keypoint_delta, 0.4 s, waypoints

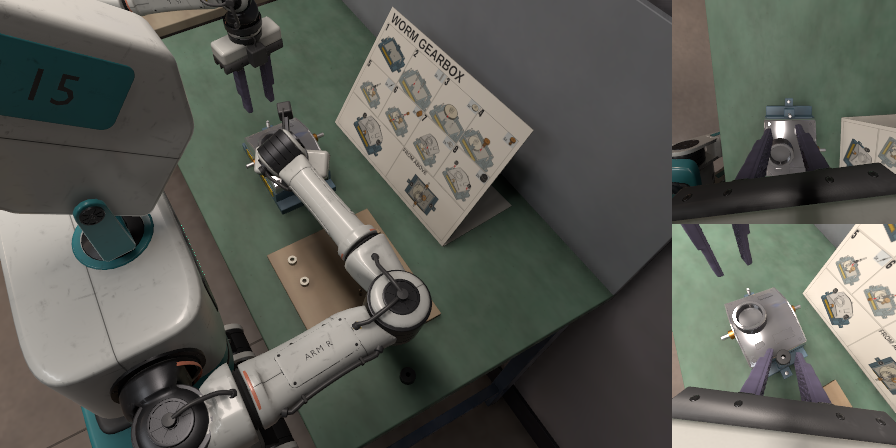R -83 847 674, 5 85 53, 99 0 -10, 40. L -180 789 825, 0 100 0, 80 0 60, 43. Base. Camera 936, -2 84 54, 100 2 0

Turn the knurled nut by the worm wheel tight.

R527472440514500504512500490 L500500500 B500500500
